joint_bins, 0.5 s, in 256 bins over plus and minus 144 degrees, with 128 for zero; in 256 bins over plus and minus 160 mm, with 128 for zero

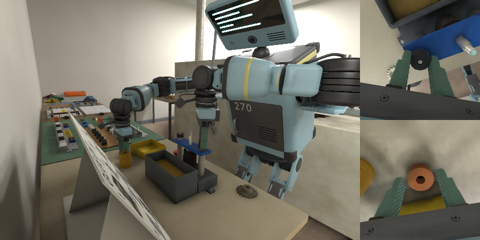R joints 107 36 -100 66 92 -76 29, 610 -305 24, 0 0 -100, 1 -100 0, 49. L joints 117 23 -91 99 -86 89 -140, 472 61 154, 1 -1 -100, -60 -80 0, 27. Torso joints 446. Base. Camera 873 472 369, -58 -78 -24, -80 59 2

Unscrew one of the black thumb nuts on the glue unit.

137 138 129 152 129 121 142 91 129 128 127 128 129 127 182 36 128 128 128 128
